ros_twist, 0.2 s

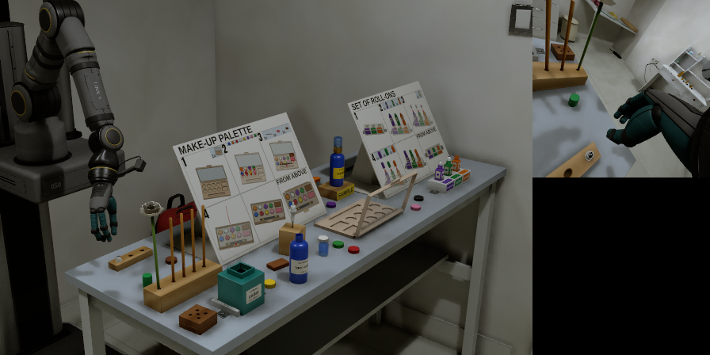R 474 -108 100, 18 7 -98, 43 -90 1, 20, tips 13 23 104, 18 55 106, 4 56 105. Base. Camera 1623 -951 739, -60 72 -34, 77 64 0

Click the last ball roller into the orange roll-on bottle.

twist: {linear: {x: -0.031, y: 0.066, z: -0.083}, angular: {x: -0.23, y: 0.39, z: 0.48}}
gripper: {position: 0.021}
thumb: {thumb_x: 0.000, thumb_y: 0.000, thumb_z: 0.000}
index: {index_x: 0.000, index_y: 0.000, index_z: 0.000}
middle: {middle_x: 0.000, middle_y: 0.000, middle_z: 0.000}
cmd_vel: {linear: {x: 0.000, y: 0.000}, angular: {z: 0.00}}
